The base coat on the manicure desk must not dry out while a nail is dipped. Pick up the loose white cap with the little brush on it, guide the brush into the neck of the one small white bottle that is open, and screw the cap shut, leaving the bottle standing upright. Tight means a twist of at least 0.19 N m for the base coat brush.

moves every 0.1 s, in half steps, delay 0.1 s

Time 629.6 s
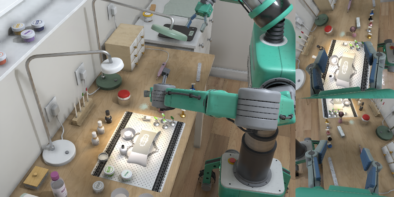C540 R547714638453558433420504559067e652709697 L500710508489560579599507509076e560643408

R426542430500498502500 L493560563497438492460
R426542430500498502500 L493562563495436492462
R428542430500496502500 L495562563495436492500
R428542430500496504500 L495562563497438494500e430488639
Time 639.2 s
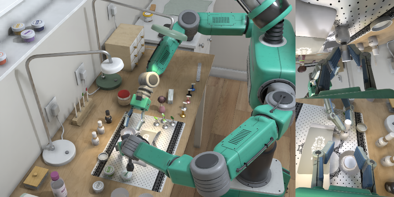C540 R472761517465557426410500543045e540694617 L463768495473568568407500463019e536700405

hold
hold
hold
hold
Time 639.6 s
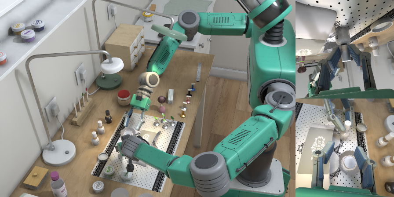C540 R472761517465557426410500543045e540694617 L463768495473567569407500463019e536700405

hold
hold
L502498502500500500516
hold
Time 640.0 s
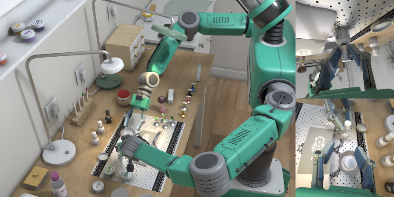C540 R472761517465557426410500543045e540694617 L463768495473567569407500463019e536700405

hold
hold
hold
hold
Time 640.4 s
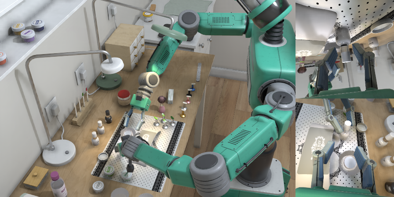C540 R472761517465557426410500543045e540694617 L463769495473567569407500463035e536701405

L504494502498500500500
L502494504485502493500
L503492506467502487500
L501488508448500480500
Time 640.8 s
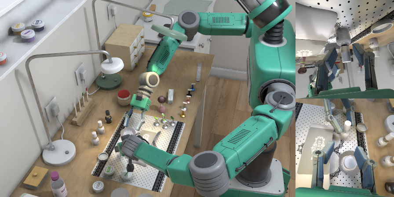C540 R472761517465557426410500543045e540694617 L463769495475571566407501463035e535699406

L501486508436500476500
L499484508434500476500
L499486506438498477500
L500490504448498480500
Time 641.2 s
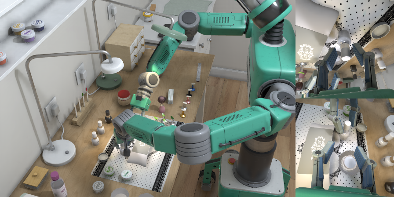C540 R472761517465557426410500543045e540694618 L463767497489595531407500464035e524683424

L502492504458500484500
L502494504475500490500
L502496502490500497500
hold
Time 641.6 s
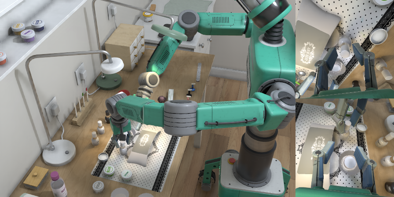C540 R472761517465557426410500543045e540694617 L462766497500600501407500463035e518678441

hold
L502496502500500500465
hold
hold
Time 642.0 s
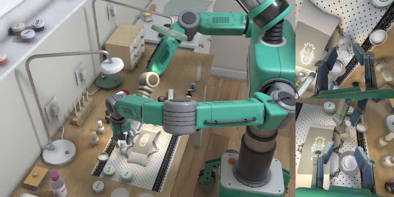C540 R472761517465557426410500543045e540694617 L462766497500600500407500463035e517678441

hold
hold
hold
hold
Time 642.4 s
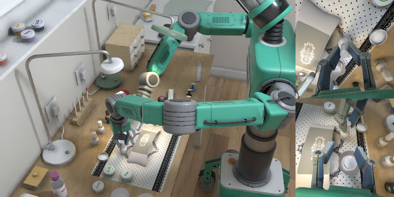C540 R472761517465557426410500543045e540694617 L462766497500600500407500463019e517678442

L504504502500510500500
L504512502500524500500
L504516502500554500500
L502516500500588500500
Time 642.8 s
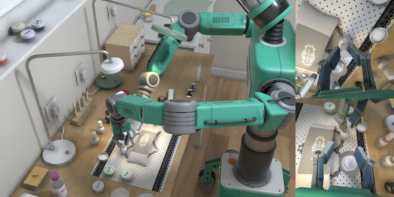C540 R472761517465557426410500543045e540694617 L462766497500600500404500471019e517678442

L502516500500608500500
L504516500500612500500
L504516500500612500500
L504516500500612498500
